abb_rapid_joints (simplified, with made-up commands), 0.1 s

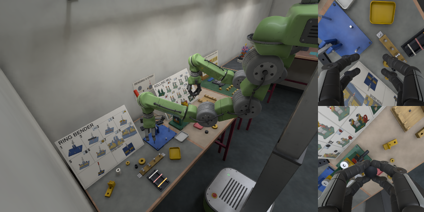R joints -22 4 51 60 67 -156 -141, 510 -28 208, -1 0 -100, -65 -76 1, 0, tips 19 -8 145, 18 8 145, -18 7 144, -18 -8 145. L joints 30 5 45 57 130 135 55, 488 432 148, 0 -1 -100, -72 70 0, 49, tips 19 33 147, 18 -32 146, -18 -32 146, -18 32 146. Torso joints 831. Base. Camera -63 849 841, 61 -55 -58, -71 -71 -7
T_ROB_R: MoveAbsJ [-21.5,4.0,51.1,60.2,66.8,-155.8,-140.9], v10, fine, tool0;
T_ROB_R: g_MoveTo 0.0;
T_ROB_R: Set_thumb [19.1,-8.0,145.0];
T_ROB_R: Set_index [18.4,7.7,144.8];
T_ROB_R: Set_middle [-18.4,7.5,144.4];
T_ROB_R: Set_ring [-18.4,-8.0,144.8];
T_ROB_L: MoveAbsJ [30.1,4.7,45.1,56.8,129.7,135.4,55.0], v10, fine, tool0;
T_ROB_L: g_MoveTo 48.9;
T_ROB_L: Set_thumb [18.7,32.5,146.8];
T_ROB_L: Set_index [18.4,-32.4,146.3];
T_ROB_L: Set_middle [-18.4,-32.4,146.2];
T_ROB_L: Set_ring [-18.4,32.2,146.4];
Set_torso [831.4];
Set_base [0.0,0.0,0.0];

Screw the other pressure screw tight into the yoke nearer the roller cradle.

T_ROB_R: MoveAbsJ [-25.4,11.9,44.8,58.3,64.8,-153.3,-147.6], v400, fine, tool0;
T_ROB_R: Set_thumb [18.5,-3.5,142.5];
T_ROB_R: Set_index [18.4,-1.8,140.8];
T_ROB_R: Set_middle [-18.4,0.5,141.2];
T_ROB_R: Set_ring [-18.4,1.0,140.3];
T_ROB_L: MoveAbsJ [30.2,4.7,45.1,56.8,129.7,135.5,55.0], v10, fine, tool0;
T_ROB_L: g_MoveTo 49.4;
T_ROB_L: Set_index [18.4,-32.2,146.1];
T_ROB_L: Set_middle [-18.4,-32.1,146.3];
T_ROB_L: Set_ring [-18.4,32.0,146.3];
